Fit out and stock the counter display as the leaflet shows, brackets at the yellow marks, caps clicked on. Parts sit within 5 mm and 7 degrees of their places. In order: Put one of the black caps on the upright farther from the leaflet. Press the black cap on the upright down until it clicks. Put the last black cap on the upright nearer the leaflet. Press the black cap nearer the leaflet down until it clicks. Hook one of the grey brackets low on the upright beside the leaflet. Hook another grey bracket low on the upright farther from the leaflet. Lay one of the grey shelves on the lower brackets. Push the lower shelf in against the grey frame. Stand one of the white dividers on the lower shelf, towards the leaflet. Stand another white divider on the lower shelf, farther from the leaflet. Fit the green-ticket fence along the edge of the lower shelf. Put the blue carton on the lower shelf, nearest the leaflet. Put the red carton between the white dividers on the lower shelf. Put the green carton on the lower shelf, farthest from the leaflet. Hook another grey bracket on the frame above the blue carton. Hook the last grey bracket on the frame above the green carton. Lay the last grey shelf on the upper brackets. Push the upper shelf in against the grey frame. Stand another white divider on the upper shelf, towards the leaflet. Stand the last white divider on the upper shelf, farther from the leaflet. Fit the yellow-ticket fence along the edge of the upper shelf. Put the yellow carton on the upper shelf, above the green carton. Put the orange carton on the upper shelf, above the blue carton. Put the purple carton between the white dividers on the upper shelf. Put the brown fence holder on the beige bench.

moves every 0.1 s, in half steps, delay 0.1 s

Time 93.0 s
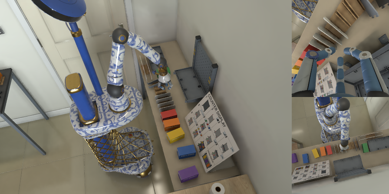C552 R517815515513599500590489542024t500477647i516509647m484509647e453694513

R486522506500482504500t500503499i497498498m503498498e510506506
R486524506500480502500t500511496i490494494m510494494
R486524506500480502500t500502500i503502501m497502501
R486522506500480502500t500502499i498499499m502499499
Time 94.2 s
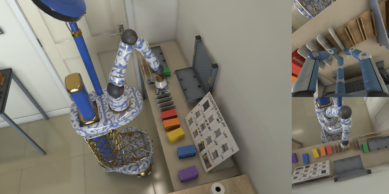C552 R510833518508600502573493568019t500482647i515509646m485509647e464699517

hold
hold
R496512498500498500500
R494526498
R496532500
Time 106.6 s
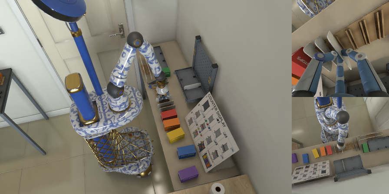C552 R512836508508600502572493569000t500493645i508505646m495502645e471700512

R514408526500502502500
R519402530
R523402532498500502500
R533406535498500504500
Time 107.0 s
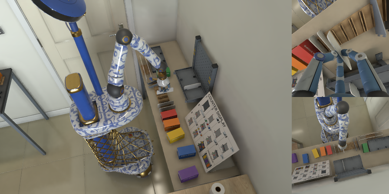C552 R514817513507600502573493568000t500493645i508505646m495502645e456693511

R545414541
R563432547498502504500e511516530
R577452549e533532549
R589476550500502504500e553544557
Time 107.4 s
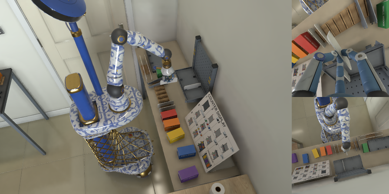C552 R523800520505600501573496568000t500493645i508505646m495502645e453693511

R595492550e569552555
R597504548500500502500e575560549
R593510546e577564539
R583522539502500500500e571562529
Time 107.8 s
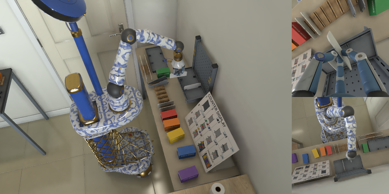C552 R542796530502600500574499567000t500493645i508505646m495502645e466703523

R567530531
R544534519502500500500
R524530510
R510520500
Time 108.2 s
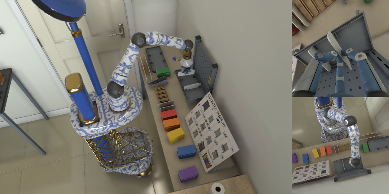C552 R556802537501600500574499567000t500493645i508505646m494502645e478715527

hold
hold
hold
R506506500504500502500
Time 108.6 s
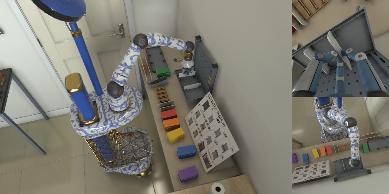C552 R557804537501600500574499567000t500493645i508505646m494502645e480716528

R510514498506498502500
R510520498504498502500
R506520500
R504516500
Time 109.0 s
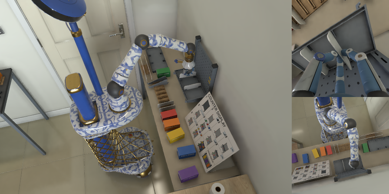C552 R559807537500600503573498568000t500493645i508505646m494502645e482718527

R504510500502500498500
R502508500502500494500
R498506500502500492500
R496504500502500494500
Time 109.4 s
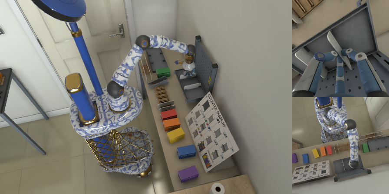C552 R560810537502600504573496568000t500493645i508505646m494502645e483718527

R496504498500500494500
R498506498500500494500
R496504500502500494500
R498502500
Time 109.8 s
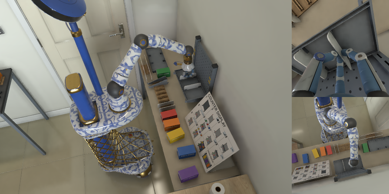C552 R559811537506600504573492568000t500493645i508505646m495502645e480717527

R500500500500500498500
hold
hold
hold
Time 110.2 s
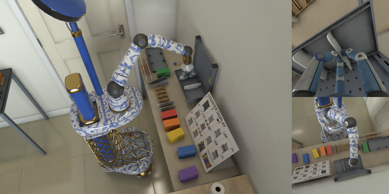C552 R559811537508600505573491568000t500493645i508505646m495502645e480716527

Rt500514492i480488486m518490487
Rt500505497i493496496m507497496
Rt500499500i501500500m499500500
Rt500499500i501501500m499501500
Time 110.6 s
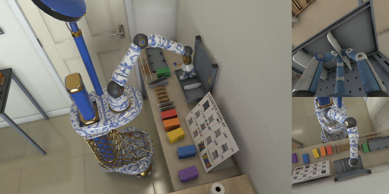C552 R559811537508600505573491568000t500493645i509505646m494502645e480716527

Rt500498500i501501500m499501500
Ri501501499m498501499
Rt500495500i504502499m494503500
Rt500495500i504502499m494504500
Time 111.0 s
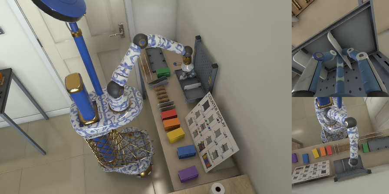C552 R559811537508600505573491568006t500490646i511507647m492503645e480716527

Rt500495501m495504501
Rt500497501i501501501m497503501
R500496498t500498501
R500482498
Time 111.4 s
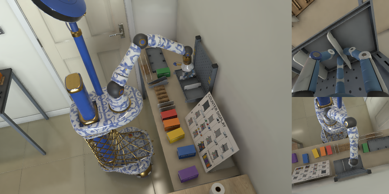C552 R559811537508600505573491568016t500485646i515509646m486507646e480716527

R494464502500498500500t500498500i501500500m498501500
R474456510500496500500
R448456521498494500500
R425466533498490502500e436462505
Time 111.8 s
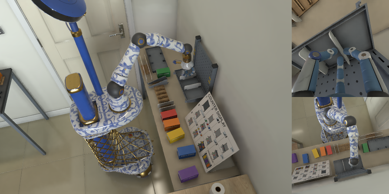C552 R557805538508600505572491569019t500483646i515509647m485509646e477713526

R413478542498486502500
R409498552498486504500
R413512556498486504500
R417524559496486504500
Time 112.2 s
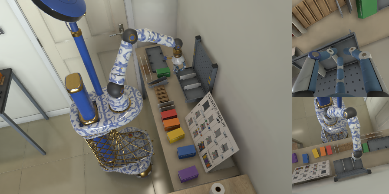C552 R540801546507600505566492575020t500482646i516509647m484509646e463705527

R419528561498486502500
R417532563498486502500
R419532563498486502500e458506523
R419532563498488502500e460510527
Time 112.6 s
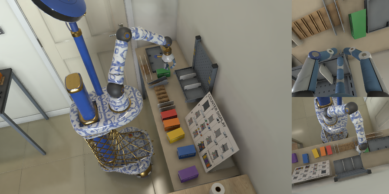C552 R523806559505600503558494581020t500482646i516509647m484509646e454703529

R417532561498488504500e462510525
R419530561500486504500e466510523
R421530561500486502500
R419532561498486502500
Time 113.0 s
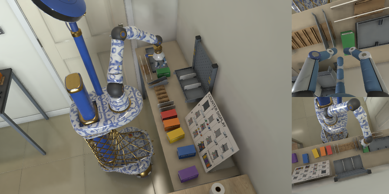C552 R506813572503600502550496586020t500482646i516509647m484509646e446706534

R417532563498486502500
R419530561500486502500
R419530561500486502500
R419530561500486504500
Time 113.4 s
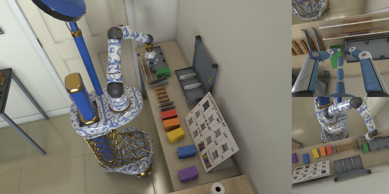C552 R489820585502600501541498591020t500482646i516509647m484509646e439709540

R421534561498488504500e467534529
R437540549500490502500e473538530
R455548535500492502500
R476544516
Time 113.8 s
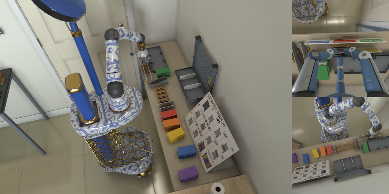C552 R473827597501600500533500594020t500482646i516509647m484509646e432716546

R492536506
R498518500
R500506498
hold
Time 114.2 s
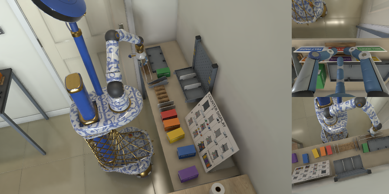C552 R470834599500600500532500595020t500482646i516509647m484509646e432721549

hold
R504512500
R508524500
R508532500500498500500
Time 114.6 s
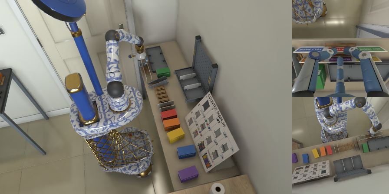C552 R471835599500600500532500595020t500482646i516509647m484509646e432721549

R504530498
R500526498
R500520500
R500512500
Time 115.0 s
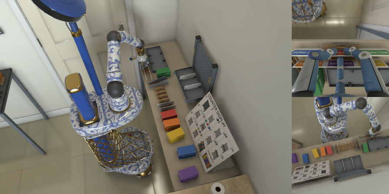C552 R471842599500600500531500595020t500482646i516509647m484509646e434725551

hold
hold
Rt500503500i497498500m502499500
Rt500505500i495497500m504498500
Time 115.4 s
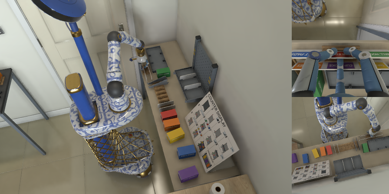C552 R471843599500600500531500595020t500482646i516509647m484509646e434725552

hold
Rt500505500i495497499m504498500
Rt500505500i495497499m504498500
Rt500505500i495497500m504498500
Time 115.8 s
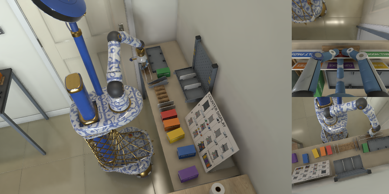C552 R471843599500600500531500595009t500488647i510506647m488507646e434725552

Rt500505500m504498500
Rt500505500i498499500m499500500
Rt500504498i495497497m506497497
Rt500511493i485492490m516491490
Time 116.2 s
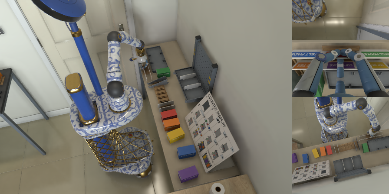C552 R471843599500600500531500595003t500492647i507504647m489506647e434725552

Rt500518487i477486481m525486482
Rt500519486i475486479m526485480
R500496500t500519487
R500482500t500519488i476486481
